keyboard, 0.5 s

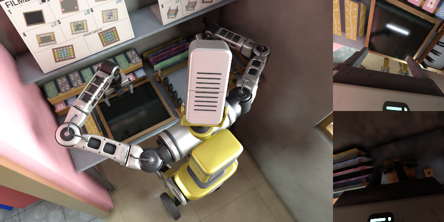R 180 1166 1081, -24 85 46, 90 2 44, 36. L -229 995 591, 0 100 0, 83 0 56, 110. Base. Camera 2049, -1 89 46, 100 1 0

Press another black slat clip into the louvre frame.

R> r17 x35
